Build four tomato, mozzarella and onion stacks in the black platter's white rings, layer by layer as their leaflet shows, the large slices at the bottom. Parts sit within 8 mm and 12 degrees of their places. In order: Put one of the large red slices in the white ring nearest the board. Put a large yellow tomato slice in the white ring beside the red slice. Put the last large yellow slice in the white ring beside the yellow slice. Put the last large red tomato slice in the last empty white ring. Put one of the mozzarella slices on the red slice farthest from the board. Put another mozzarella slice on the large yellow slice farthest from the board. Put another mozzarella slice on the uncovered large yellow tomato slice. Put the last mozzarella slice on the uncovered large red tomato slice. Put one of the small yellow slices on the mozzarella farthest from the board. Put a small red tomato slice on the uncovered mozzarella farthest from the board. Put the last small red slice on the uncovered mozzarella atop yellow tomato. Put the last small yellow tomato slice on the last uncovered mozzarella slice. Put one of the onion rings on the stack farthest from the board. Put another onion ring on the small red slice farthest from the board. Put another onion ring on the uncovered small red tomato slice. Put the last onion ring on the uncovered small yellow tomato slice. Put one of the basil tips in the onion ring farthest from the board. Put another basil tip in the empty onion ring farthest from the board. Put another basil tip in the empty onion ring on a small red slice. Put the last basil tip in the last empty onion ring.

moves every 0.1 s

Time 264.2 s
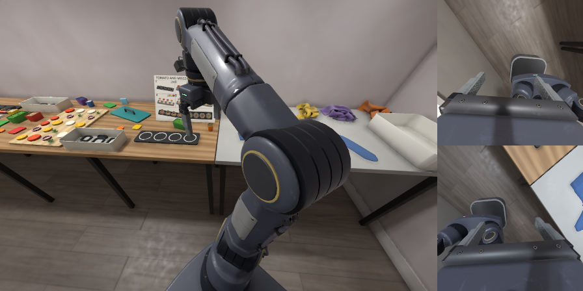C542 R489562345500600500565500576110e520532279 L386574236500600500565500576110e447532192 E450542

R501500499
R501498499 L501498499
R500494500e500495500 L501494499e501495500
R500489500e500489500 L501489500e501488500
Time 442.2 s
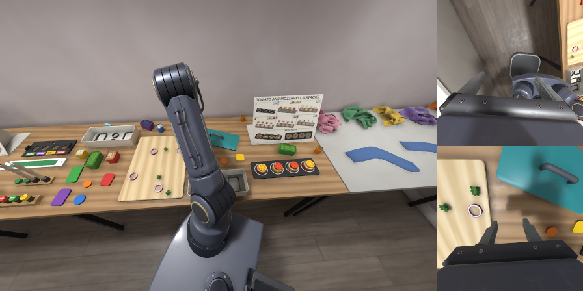C552 R464665387500600500599500514055e472548336 L390570200500600500535500594110e463529179 E430552

R449511499
R451515497
R459522496
R473525497
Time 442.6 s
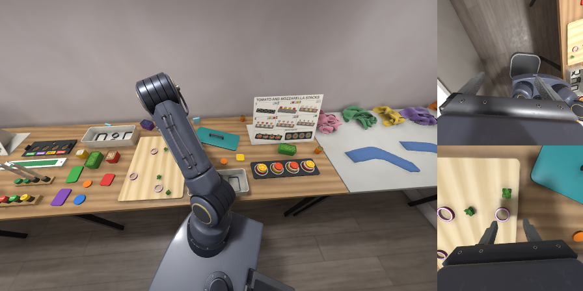C552 R444672387500600500599500514055e460555337 L390570200500600500535500594110e463529179 E430552

R486523498
R495517499
R499509499
R501502500
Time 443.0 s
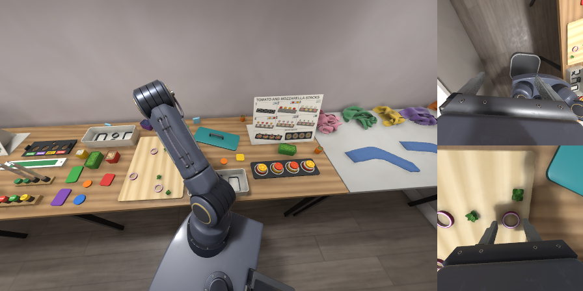C552 R440680386500600500599500514055e455561340 L390570200500600500535500594110e463529179 E430552

hold
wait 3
R501499499
R502499499
hold
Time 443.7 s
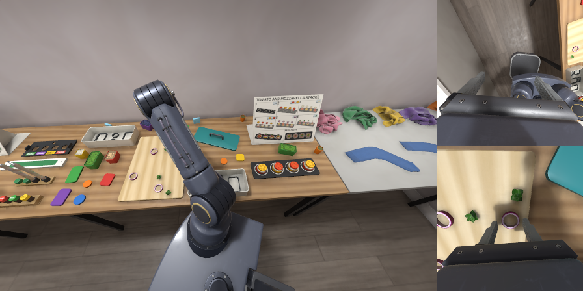C552 R440680386500600500599500514055e456561340 L390570200500600500535500594110e463529179 E430552

hold
hold
R500505500500500500497
R501510500
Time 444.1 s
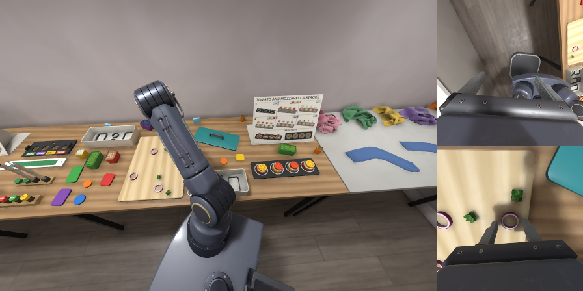C552 R440682387500600500599500514055e455561340 L390570200500600500535500594110e463529179 E430552

R501510500
R500505500
R500502500500500500497
hold
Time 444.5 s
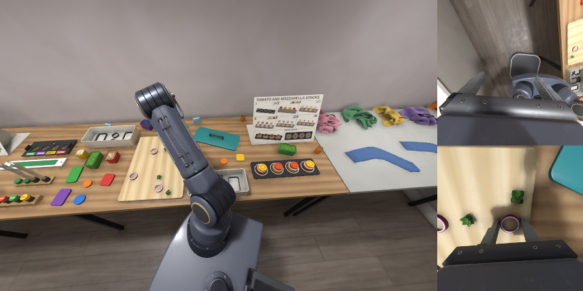C552 R440684387500600500599500514049e455563342 L390570200500600500535500594110e463529179 E430552

R501499499500500500497
hold
R501499499501500500497
hold
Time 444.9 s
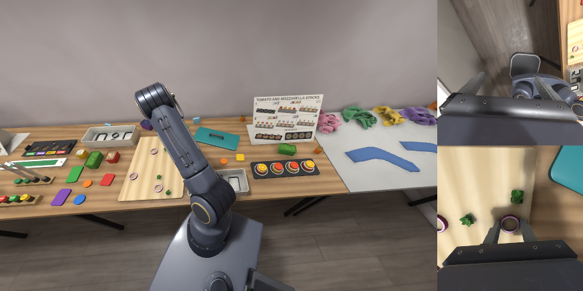C552 R440684387500600500599500514043e454563341 L390570200500600500535500594110e463529179 E430552

R500499499500500500497
hold
hold
hold
R502490499
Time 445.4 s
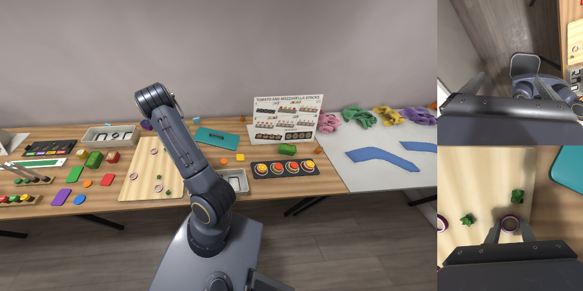C552 R440684387500600500599500514041e454563341 L390570200500600500535500594110e463529179 E430552

R505480499
R514473497
R526471496
R539474494500501500500
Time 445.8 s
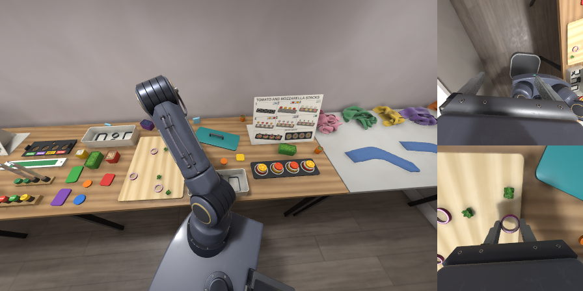C552 R446674386500600500599500514041e461555338 L390570200500600500535500594110e463529179 E430552

R548481492
R553485492500501500500
R554488491500501500500
R554490491
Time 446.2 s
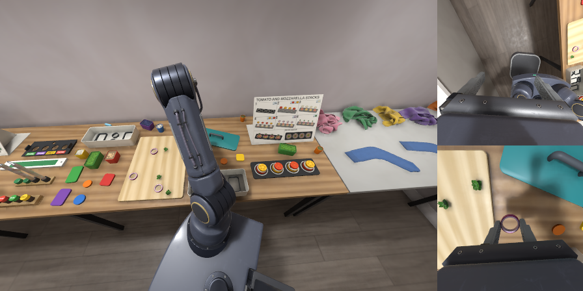C552 R467668382500600500599500513041e474547335 L390570200500600500535500594110e463529179 E430552

R553492492500501500500
R553493492500502500500
R554494491
R554494491
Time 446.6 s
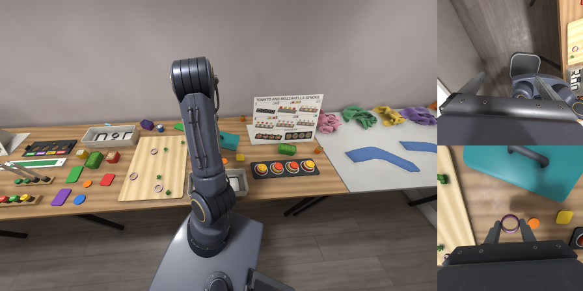C552 R490665379499600500599501511041e487542333 L390570200500600500535500594110e463529179 E430552

R555495491500501500500
R555496491
R555496491500501499500
R554496492500502499500
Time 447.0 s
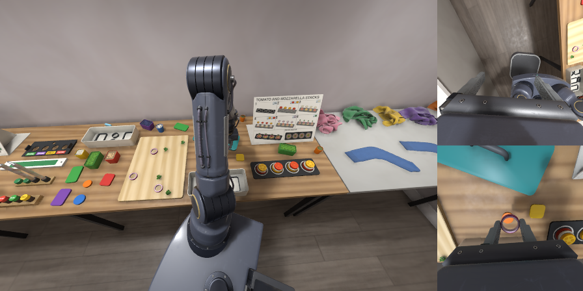C552 R513663375499600500600501510041e496541332 L390570200500600500535500594110e463529179 E430552

R555497492
R555498492500501500500
R554498491500501500500
R555498491
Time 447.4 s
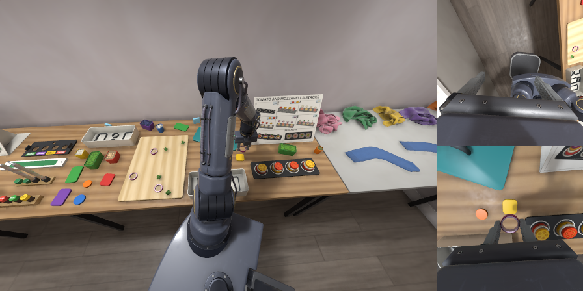C552 R534662372499600500600500508041e502544335 L390570200500600500535500594110e463529179 E430552

R553498492500501500500
R555498492
R555499491500501499500
R555499491500502499500
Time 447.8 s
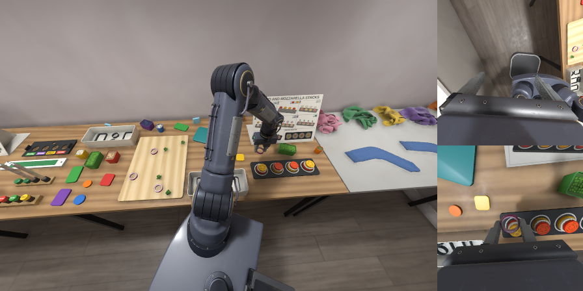C552 R560662367499600500600501506041e510550341 L390570200500600500535500594110e463529179 E430552

R553499491e523520515
R553500492
R555500492500501499500
R554500491
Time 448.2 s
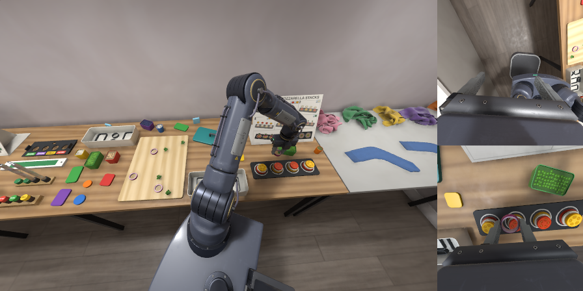C552 R584662364500600499600500505041e522559346 L390570200500600500535500594110e463529179 E430552

R554501491501501500500
R554502491501501500500
R554502491
R554502492500502499500
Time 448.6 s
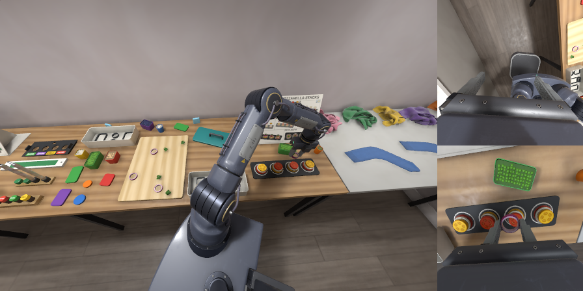C552 R606663360499600500600501503041e537571347 L390570200500600500535500594110e462529179 E430552

R554504491
R546506492501501500500
R540507493501501500500
R526509496
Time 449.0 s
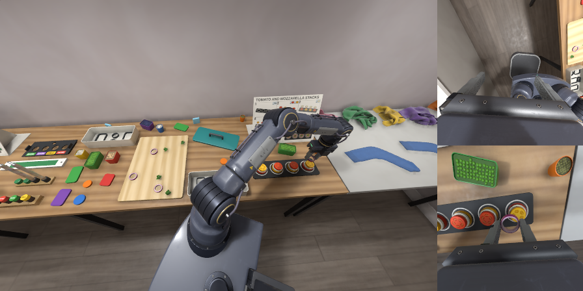C552 R627666357499600500600501501041e554586341 L390570200500600500535500594110e462529179 E430552

R514511497
R505507499
hold
hold
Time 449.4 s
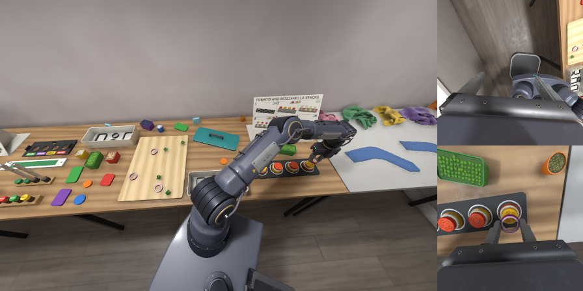C552 R631669356499600500600501501041e557591339 L390570200500600500535500594110e462529179 E430552

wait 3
R498498500
hold
hold
R499499499
hold
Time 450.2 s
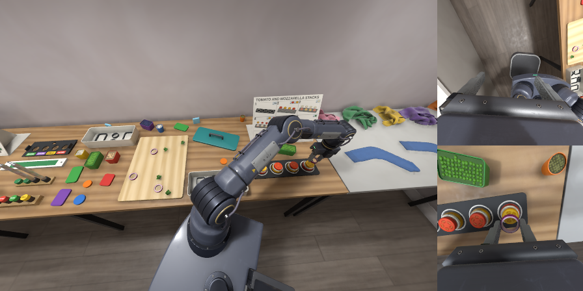C552 R630669356500600500600500501041e557590339 L390570200500600500535500594110e462529179 E430552

R499500499
R499505499
R499511499
R499516499
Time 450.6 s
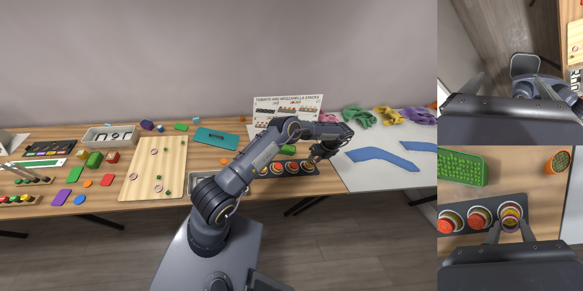C552 R630672356500600500600500501041e557591339 L390570200500600500535500594110e462529179 E430552

R499517499
R499514499
R500507499500500499514
R500502499
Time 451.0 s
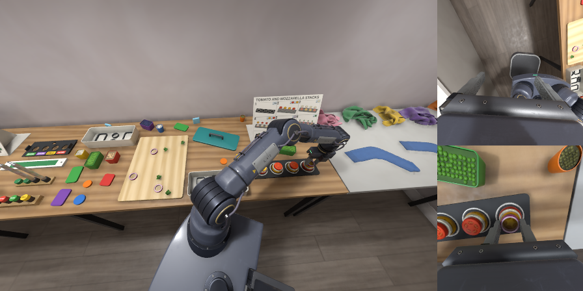C552 R630677356500600500600500501041e558594339 L390570200500600500535500594110e462529179 E430552

R499500499500500500500
hold
hold
hold
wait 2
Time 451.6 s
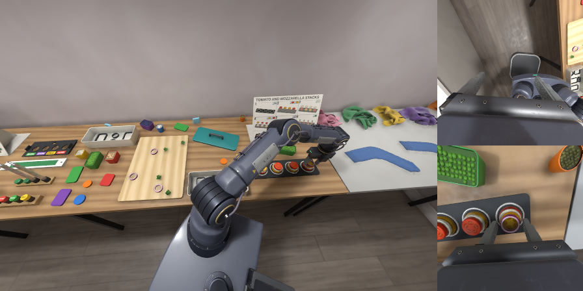C552 R630678356500600500600500501055e558594340 L390570200500600500535500594110e462529179 E430552

R499489500
R496480501
R485473504e484478509
R473472508e473471515
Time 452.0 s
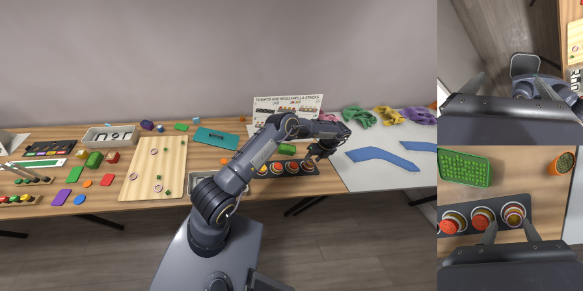C552 R626669358500600500600500501055e555589341 L390570200500600500535500594110e462529179 E430552

R460475513500499500500
R453481514
R449485514500499500500
R448488513
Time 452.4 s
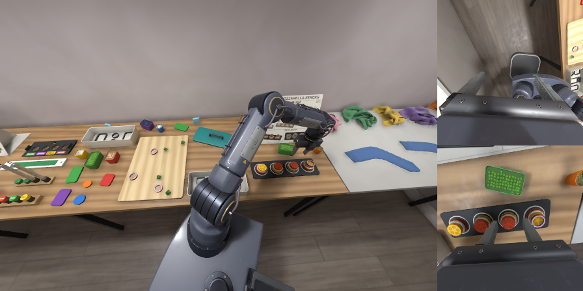C552 R606662364500600501600500502055e539573347 L390570200500600500535500594110e463529179 E430552

R446490512499499501500
R447492511499499501500
R446493510500498500500
R445494509
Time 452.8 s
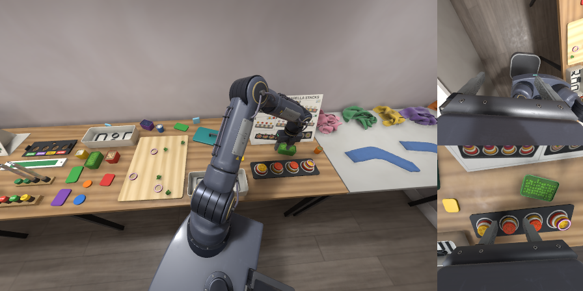C552 R583659369500600500600500504055e522560347 L390570200500600500535500594110e463529179 E430552

R446494506
R446495505500499501500
R445496503
R444497502499499500500
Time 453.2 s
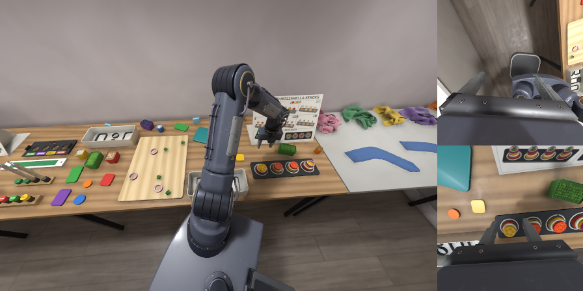C552 R560657372500600500600500505055e510550341 L390570200500600500535500594110e463529179 E430552

R445497500499499500500
R445497499500498501500
R446498497
R445498495
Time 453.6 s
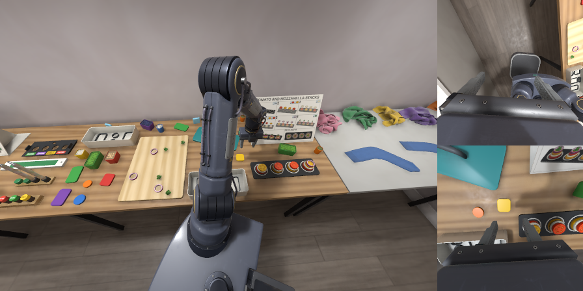C552 R536656372500600500600500507055e502542332 L390570200500600500535500594110e463529179 E430552

R446499494500499500500
R446499492
R447499490500499500500
R447500489
